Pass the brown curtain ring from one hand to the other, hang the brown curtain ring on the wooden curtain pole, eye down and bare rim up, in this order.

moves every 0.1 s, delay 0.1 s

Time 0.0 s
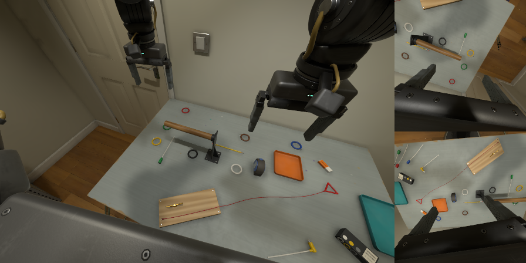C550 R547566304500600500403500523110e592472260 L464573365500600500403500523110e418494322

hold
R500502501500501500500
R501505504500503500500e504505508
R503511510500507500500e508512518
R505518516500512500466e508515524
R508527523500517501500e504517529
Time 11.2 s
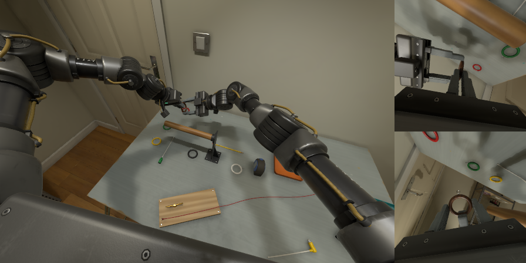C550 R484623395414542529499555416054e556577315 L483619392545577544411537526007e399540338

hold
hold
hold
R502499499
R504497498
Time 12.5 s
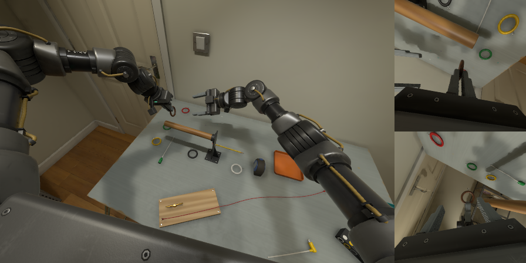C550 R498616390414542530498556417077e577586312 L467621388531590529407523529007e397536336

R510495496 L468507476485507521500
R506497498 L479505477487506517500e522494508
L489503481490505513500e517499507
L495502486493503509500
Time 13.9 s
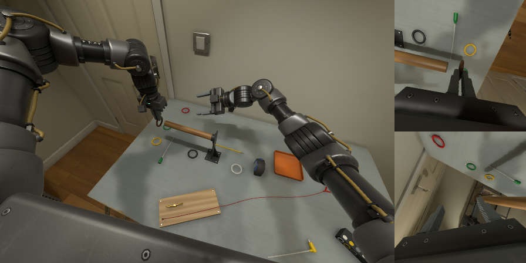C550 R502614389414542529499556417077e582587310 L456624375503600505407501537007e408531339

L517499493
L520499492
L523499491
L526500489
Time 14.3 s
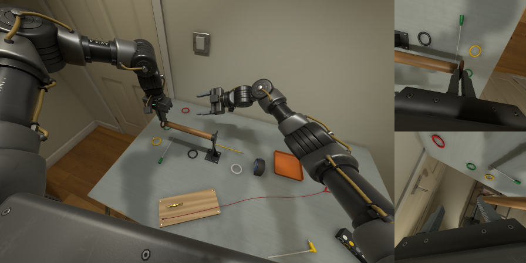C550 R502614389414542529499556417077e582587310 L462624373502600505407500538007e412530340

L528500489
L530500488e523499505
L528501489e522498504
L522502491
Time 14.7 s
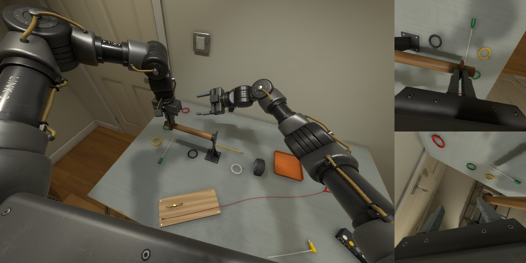C550 R502614389414542529499556417077e582587310 L473624368502600505407500538007e420531342

L514502494
L507502497
L502502499
hold
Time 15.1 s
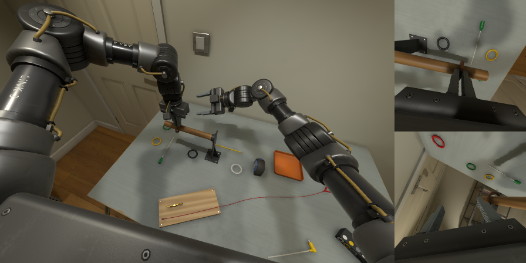C550 R502614389414542529499556417077e581587311 L479624366502600505407500538007e425531343

hold
L500500500500500500521
hold
hold
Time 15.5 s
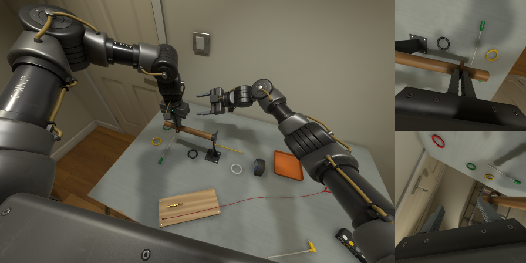C550 R502614389414542529499556417077e582587311 L479625366502600505407500538007e425531343

hold
hold
L500495499
L500489499
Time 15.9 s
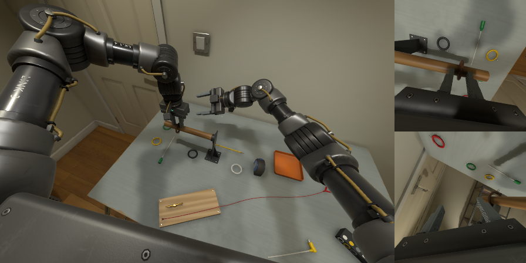C550 R502614389414542529499556417077e582587310 L479625366502600505407500538028e425531343

L500478499
L499469498
L499457498e497472490
L499451497e497467487
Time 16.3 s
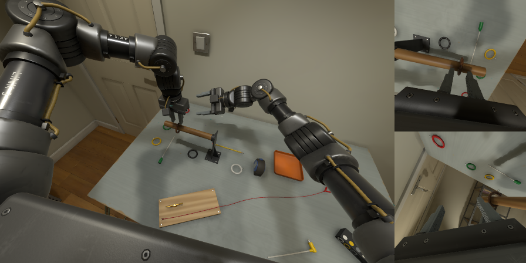C550 R502614389414542529499556417077e582587310 L479617365502600505407500538028e424526342

L499452497
L499461497
L500473499e501481491
R500500500 L500482500e503484493
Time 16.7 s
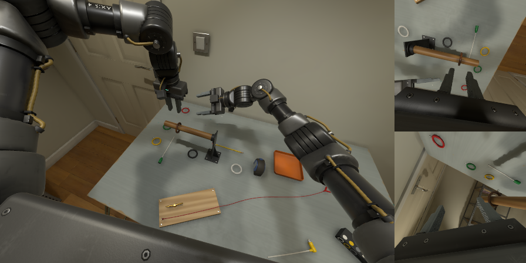C550 R502614389414541529499556417077e581587311 L479599365502600505407500538028e423515337

hold
L500497500
hold
hold
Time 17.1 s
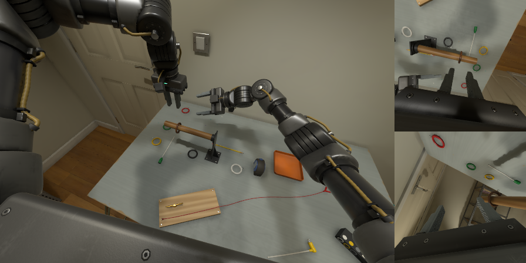C550 R502614389414542529499556417077e582587311 L479595364502600505407500538028e423511335

hold
hold
hold
hold
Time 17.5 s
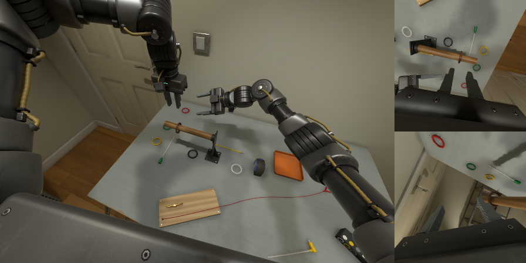C550 R502614389414542529499556417077e582587310 L479595364502600505407500538028e423511335

hold
hold
hold
hold
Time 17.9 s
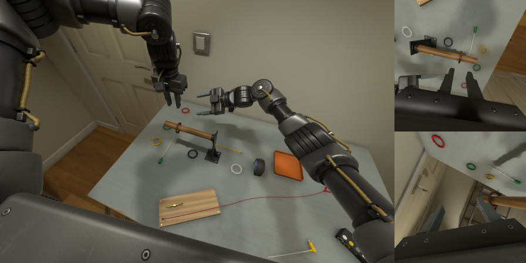C550 R502614389414542529499556417077e582587310 L479595364502600505407500538028e423511335

done
